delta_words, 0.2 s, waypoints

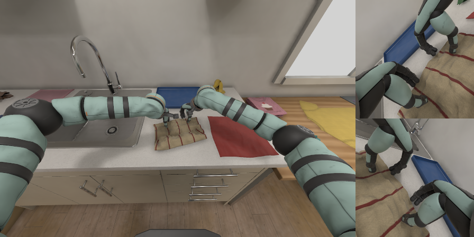R 41 429 459, -6 100 -6, -54 2 84, 31, tips 13 17 105, 18 61 105, 4 61 105. L -56 429 428, 8 100 -2, -4 -2 -100, 31, tips 13 -18 105, 18 -61 106, 3 -61 106. Base. Head 0 35. Camera 1364, 0 68 73, 100 0 0

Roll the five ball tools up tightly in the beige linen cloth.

R down 12 tipaway 1 open 1t500500500i500500500m500500500 L down 12 away 1 tipaway 1 tipleft 1 close 1t500500500i500499500m500500500 B500500500
